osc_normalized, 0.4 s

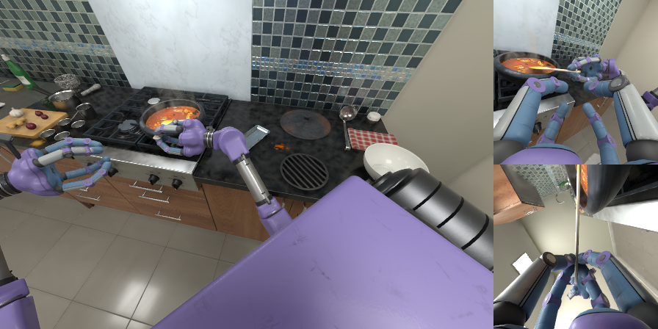R 675 -75 190, 73 68 -7, -64 64 -42, 6, tips 0 -11 179, 14 2 178, 1 14 178, -12 0 177. L 647 111 214, 7 -99 -13, -45 -14 88, 50, tips 0 35 179, 34 0 179, 0 -34 179, -34 0 179. Camera 84 -45 604, 54 -37 -76, -57 -82 0

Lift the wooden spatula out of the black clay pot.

[-0.024, 0.027, -0.134, -0.158, -0.020, 0.042, 1.00, 0.000, 0.000, 0.000, 0.000, 0.000, 0.000, 0.000, 0.000, 0.000, 0.000, 0.000, 0.000, 0.000, 0.000, 0.000, 0.000, 0.000, 0.000, 0.49, 0.000, 0.000, 0.000, 0.000, 0.000, 0.000, 0.000, 0.000, 0.000, 0.000, 0.000, 0.000]
